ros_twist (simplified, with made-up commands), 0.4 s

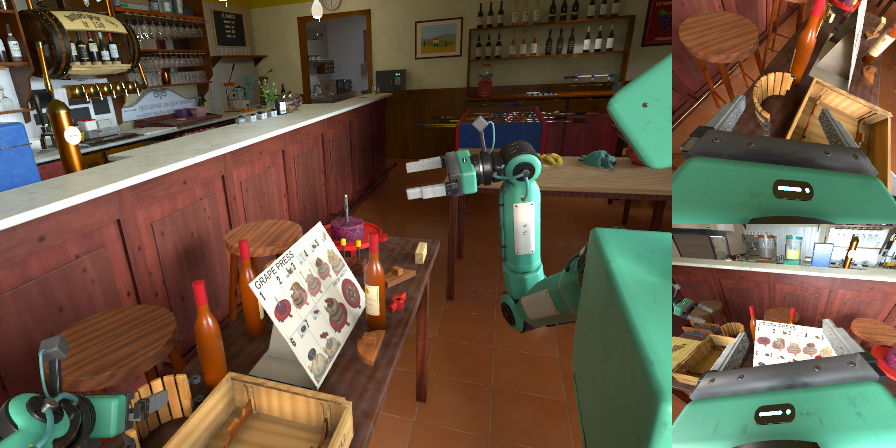R 437 -427 435, 97 21 -15, 23 -95 21, 110. L 771 80 205, 32 -79 -53, -93 -37 0, 110. Base. Camera 245 422 665, 38 -86 -35, -92 -38 -6

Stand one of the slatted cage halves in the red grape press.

right_twist: {linear: {x: 0.001, y: -0.003, z: -0.001}, angular: {x: 0.00, y: 0.00, z: 0.00}}
right_gripper: {position: 0.110}
left_twist: {linear: {x: 0.001, y: -0.002, z: -0.001}, angular: {x: 0.00, y: 0.00, z: 0.00}}
left_gripper: {position: 0.110}
cmd_vel: {linear: {x: 0.202, y: -0.124}, angular: {z: 0.066}}
